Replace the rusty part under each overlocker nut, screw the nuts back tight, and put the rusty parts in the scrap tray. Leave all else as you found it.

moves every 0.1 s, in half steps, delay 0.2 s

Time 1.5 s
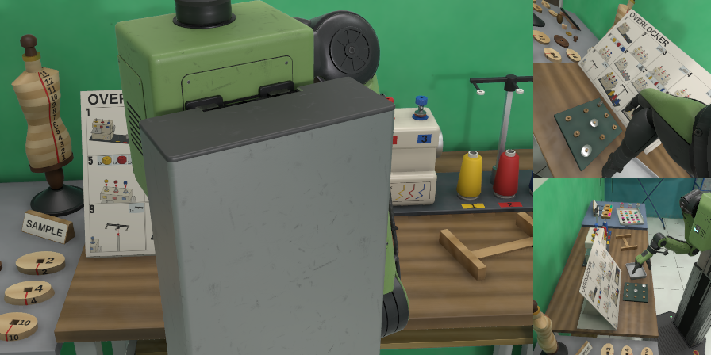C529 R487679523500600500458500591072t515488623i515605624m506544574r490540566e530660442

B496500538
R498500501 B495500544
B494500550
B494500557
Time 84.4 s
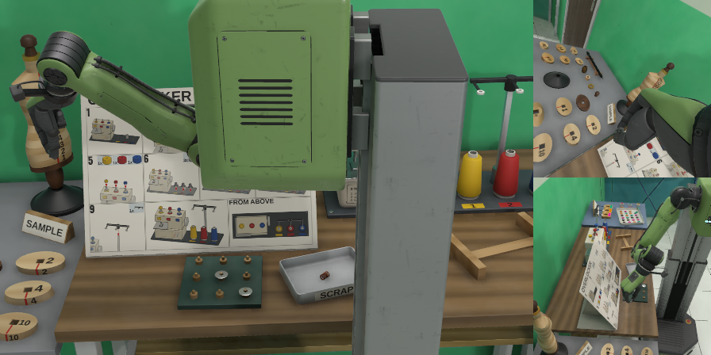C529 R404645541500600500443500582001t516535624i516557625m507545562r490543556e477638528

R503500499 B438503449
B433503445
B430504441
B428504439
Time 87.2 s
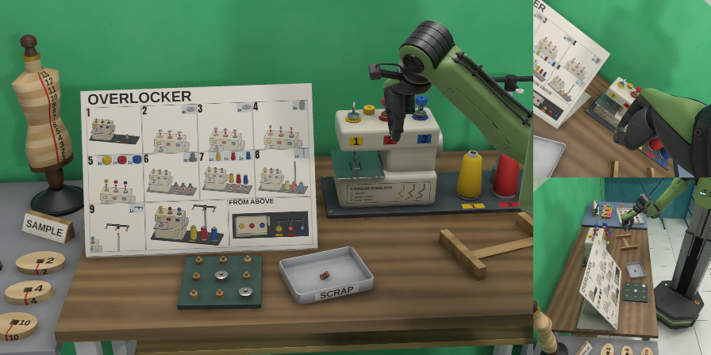C529 R556648549500600500494500600001t516535624i516557625m507545562r490543556e615639500

R500556500e504548496
R500552498e502548498
R498546498e500546500
R498546500e500546500
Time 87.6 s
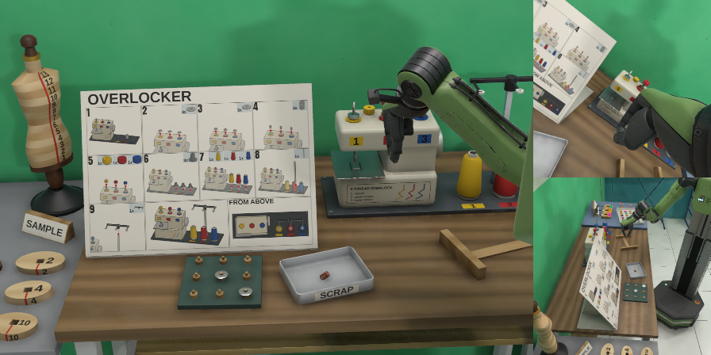C529 R556659550500600500494500600001t516535624i516557625m507545562r490543556e615649499

R498544500e498546500
R500546500e500546500
R500544500e500546500
R500538500e496544504
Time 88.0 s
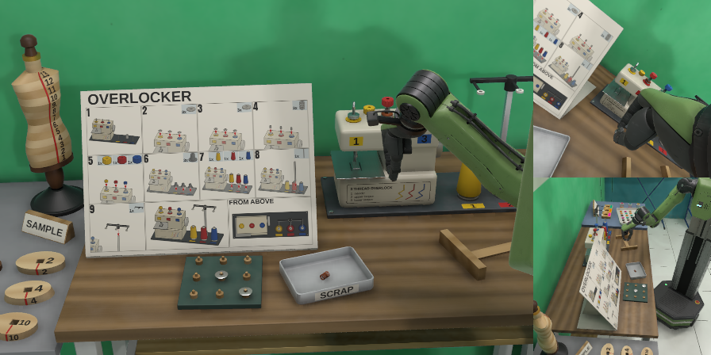C529 R556668550500600500494500600001t516535624i516557625m507545562r490543556e615659499

R498524500e494534506
hold
hold
R500500498
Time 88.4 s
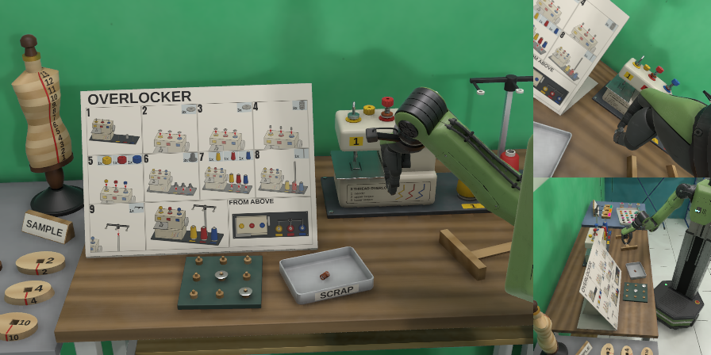C529 R556675550500600500494500600001t516535624i516557625m507545562r490543556e614668500

hold
hold
R498490504
R491476514500502500500
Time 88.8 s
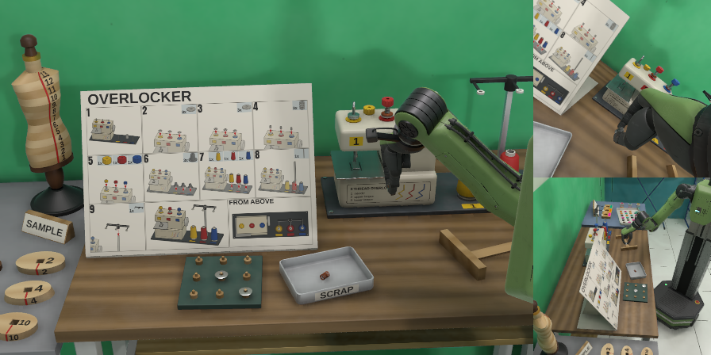C529 R556675550500600500494500600001t516535624i516557625m507545562r490543556e614668500

R478458533
R465448554
R456442576500498500500
R455442588
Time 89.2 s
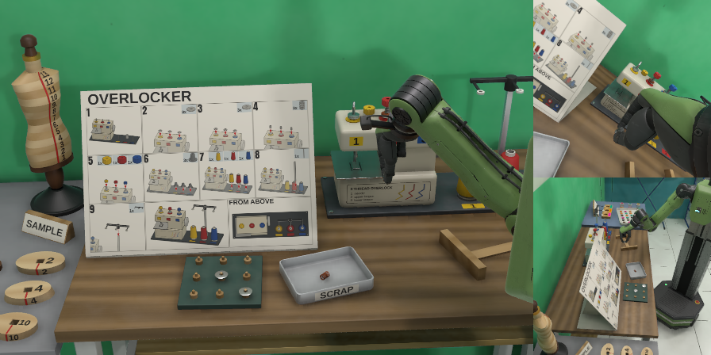C529 R553669554500600500495500600001t516535624i516557625m507545562r490543556e610666503

R460444596500498500500
R466446600500498500500
R474450607502498500500
R482456611502498500500
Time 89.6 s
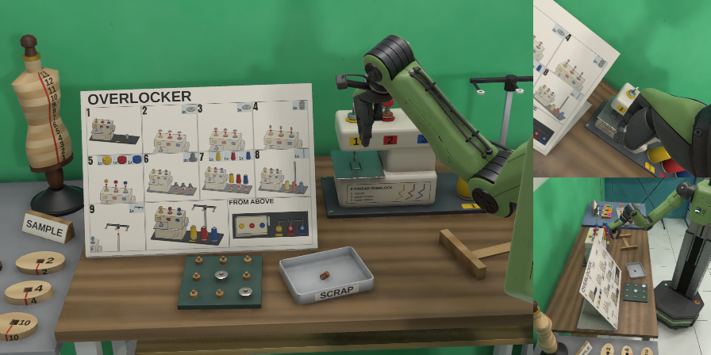C529 R544657572500600499494501600001t516535624i516557625m507545562r490543556e596655513

R492462612502498500500
R500470610502496500500
R507486593
R508502571
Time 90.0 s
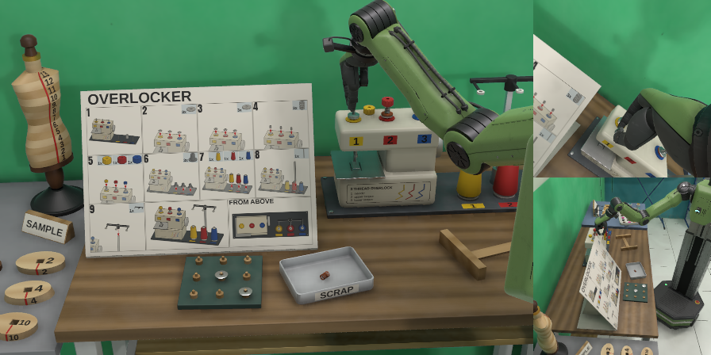C529 R541649594500600499492501600001t516535624i516557625m507545562r490543556e586639522

R506512540
R503512518t500507498
R502508504502500500500
hold
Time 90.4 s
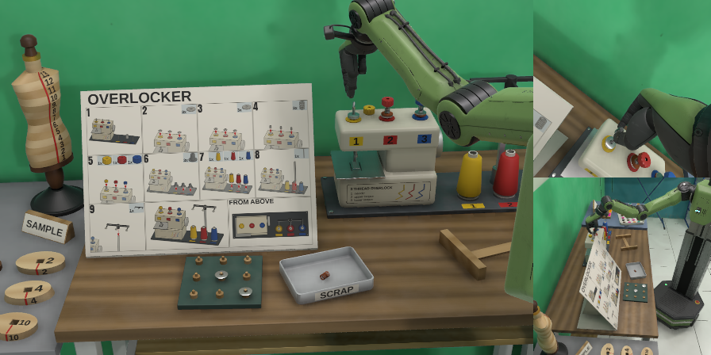C529 R542649607500600499490501600001t516535624i516557625m507545562r490543556e583628527

hold
hold
hold
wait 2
R506500498500502500500
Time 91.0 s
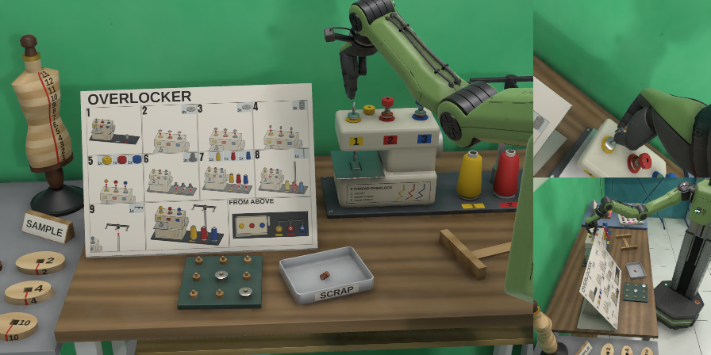C529 R542649607500600500490500600001t515535624i516557625m507545562r490543556e584629527

R510502495500504500500
R512508495500506500500
R510514495
R506518498500504500500
R502520498
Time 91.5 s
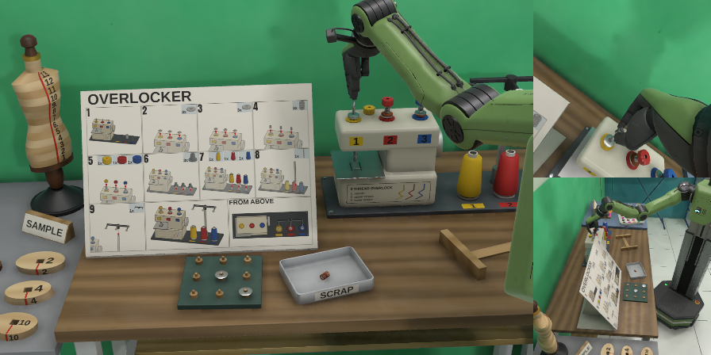C529 R543650607500600500493500600001t515535624i516557625m507545562r490543556e585630527

R500520500
R498520500
R500520500
R500520498
